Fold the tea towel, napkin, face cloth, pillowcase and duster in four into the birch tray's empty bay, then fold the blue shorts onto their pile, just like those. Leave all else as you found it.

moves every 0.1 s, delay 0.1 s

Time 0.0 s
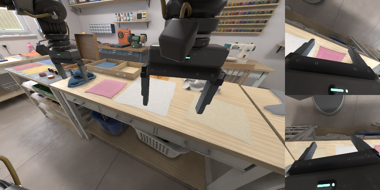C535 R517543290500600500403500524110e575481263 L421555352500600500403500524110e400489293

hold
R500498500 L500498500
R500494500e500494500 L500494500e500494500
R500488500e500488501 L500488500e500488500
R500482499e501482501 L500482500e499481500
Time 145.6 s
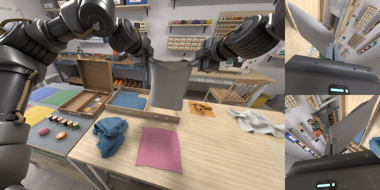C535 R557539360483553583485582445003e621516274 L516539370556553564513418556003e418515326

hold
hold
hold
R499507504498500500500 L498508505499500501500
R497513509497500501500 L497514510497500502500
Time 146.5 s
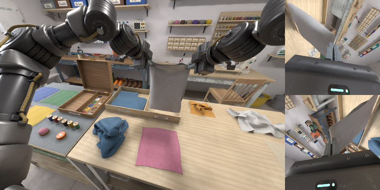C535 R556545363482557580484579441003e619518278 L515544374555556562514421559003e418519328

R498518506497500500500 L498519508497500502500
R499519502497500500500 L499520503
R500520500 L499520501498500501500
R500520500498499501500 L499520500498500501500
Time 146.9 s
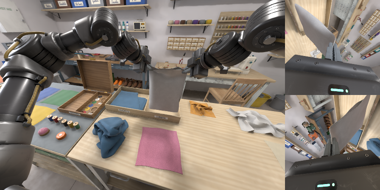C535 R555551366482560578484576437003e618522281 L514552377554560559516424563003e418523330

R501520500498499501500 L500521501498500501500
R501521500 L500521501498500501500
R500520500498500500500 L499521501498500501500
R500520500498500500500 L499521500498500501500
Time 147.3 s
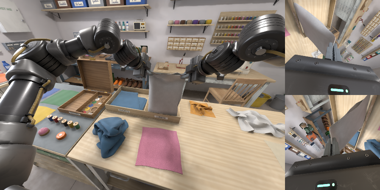C535 R555559367481562576483575436003e619526282 L514559377554562558516426565003e418527332

R500519501 L499520502
R501518503 L500518504
R502517504e503509502 L501518505e499507502
R502516506e503508501 L502517506e502507503
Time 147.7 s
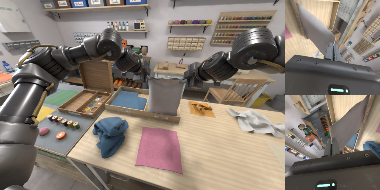C535 R556566367481563575483574434003e620530284 L514566378554563556516427566003e418531333

R503515509 L502516509e501508503
R503514512 L502515513e504510504
R503513515 L503514516
R504513515 L503514516
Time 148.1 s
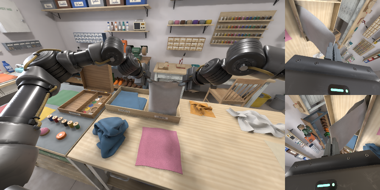C535 R556572371481563575483574434003e620534285 L515571381553563556516427566003e418534334

R504513515 L503514516
R504513515 L503514515
R504515516 L504516516501500501500
R505518516501500500500 L504517517
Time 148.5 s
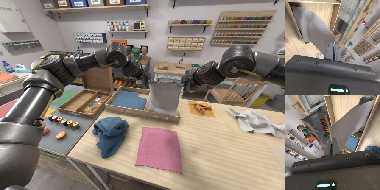C535 R558576377481563575483573434003e619537287 L517576387553563556516427566003e420538336

R505519517 L504519518502500500500
R505519518502500500500 L504519518502500500500
R504518518 L503520518502500500500
R504519517502499500500 L503520518502500500500
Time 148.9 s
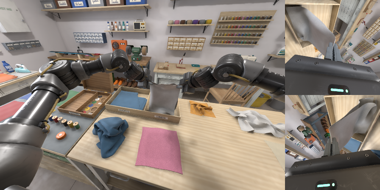C535 R560583383481562576483574435003e618543289 L518583394554562557516426565003e422543337

R504518517502499500500 L503520518
R505519517 L504519518502500500500
R505518517502500499500 L504519518502500500500
R505519517502500499500 L504519518502500500500
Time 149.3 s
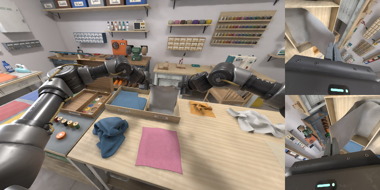C535 R561590390481561577483575437003e617549292 L520590400554561558516425564003e424549339

R504518517e495512504 L503519518502500500500
R504518517502500500500e495511504 L503519517
R505517517 L504519517502500500500
R505518517 L504518517
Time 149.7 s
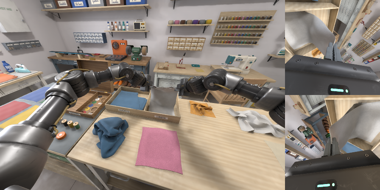C535 R563597397482559578484577438003e615553294 L522597407554559560516423562003e428554340

R505518517502500499500 L504518518502500500500
R505518516 L503518517
R504518516 L503518517502500500500
R504515516502499500500 L503517516
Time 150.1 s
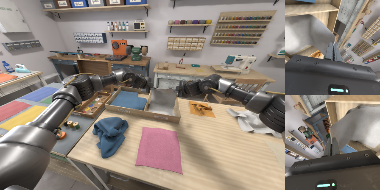C535 R565604403482558579484578439003e612558296 L524603414555558560515422561003e432559340

R503511511 L502512511502500501500
hold
hold
hold
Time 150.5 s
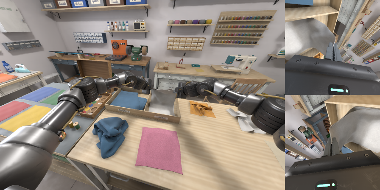C535 R566608408482557580485579440003e609561297 L525608418554557561515421560003e435562340

hold
hold
hold
hold
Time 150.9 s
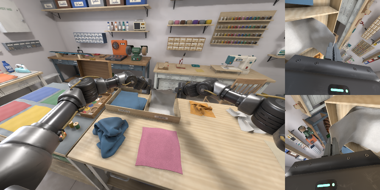C535 R566608408482557580485579440003e609562298 L525608418554557561515421560003e435562341

hold
hold
hold
R501502500 L500502501500500500500
R501507498499500500500 L500507500499500500500
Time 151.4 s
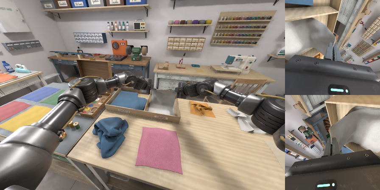C535 R566608408482557580485579440003e609562298 L525608418554557561515421560003e435562341

R502512497497500500500 L500512498498500501500
R502515496496500501500 L500515497497500502500
R502515497496500501500 L500515497496500502500e505501501
R502515496497500501500 L500516497496500501500e505503500
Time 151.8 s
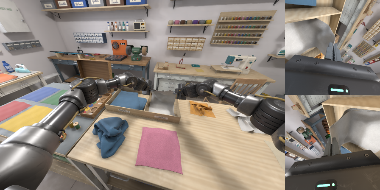C535 R566611407481559578484577438003e609563298 L525611417554559560516423562003e436563341

R502515496497500500500 L500516497497500501500e504504500
R501515496497500500500 L500515497497500501500
R501515496496500501500 L500515496496500502500
R500515493494500501500 L499515494495500502500
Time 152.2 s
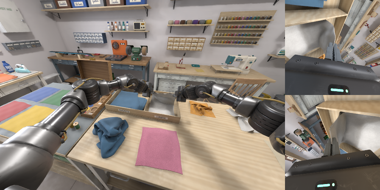C535 R566617406481563576483574435003e608565298 L525617416554563557516426566003e438565341

R499514491493500502500 L498514491493500502500
R498513489492499502500 L497513489493500502500
R498512488492499502500 L496513489492500503500
R498512488492499501500 L496513489492500503500
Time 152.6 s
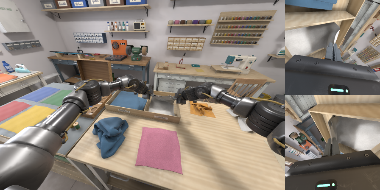C535 R566623402479570569481566427003e607566299 L525622412552569550518434573003e439566340

R498512489492500502500 L497513489492500503500
R498512489492500502500 L497513489492500503500
R498512489492500502500 L496513489492500503500
R497512488492500502500 L496513489492500502500
